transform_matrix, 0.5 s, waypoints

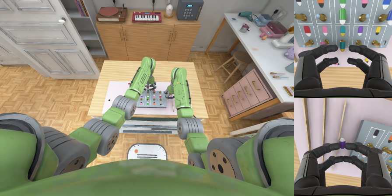R 520 -184 64, -1 -2 -100, -24 97 -2, 8, tips 18 -12 131, 18 12 131, -18 6 130, -18 -6 130. L 584 4 74, -3 0 -100, 2 100 0, 23, tips 19 20 130, 18 -19 130, -18 -19 131, -18 19 131. Base. Camera 100 0 788, 48 1 -88, 2 -100 0
right matrix: -0.971 -0.240 -0.005 0.520 -0.240 0.971 -0.023 -0.184 0.011 -0.021 -1.000 0.064; gripper: 0.008; thumb: 0.018 -0.012 0.131; index: 0.018 0.012 0.131; middle: -0.018 0.006 0.130; ring: -0.018 -0.006 0.130
left matrix: -0.999 0.020 -0.027 0.584 0.020 1.000 -0.001 0.004 0.027 -0.001 -1.000 0.074; gripper: 0.023; thumb: 0.019 0.020 0.130; index: 0.018 -0.019 0.130; middle: -0.018 -0.019 0.131; ring: -0.018 0.019 0.131
base: 0.000 0.000 0.000

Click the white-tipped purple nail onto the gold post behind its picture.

right matrix: -0.429 -0.903 -0.004 0.529 -0.903 0.429 -0.015 -0.112 0.016 -0.003 -1.000 0.066; gripper: 0.000; thumb: 0.018 -0.007 0.127; index: 0.018 0.003 0.127; middle: -0.018 -0.002 0.125; ring: -0.018 0.000 0.126
left matrix: -0.999 0.018 -0.035 0.562 0.018 1.000 0.003 0.056 0.035 0.003 -0.999 0.087; gripper: 0.029; thumb: 0.019 0.022 0.131; index: 0.018 -0.022 0.130; middle: -0.018 -0.023 0.131; ring: -0.018 0.022 0.131
base: 0.000 0.001 0.000
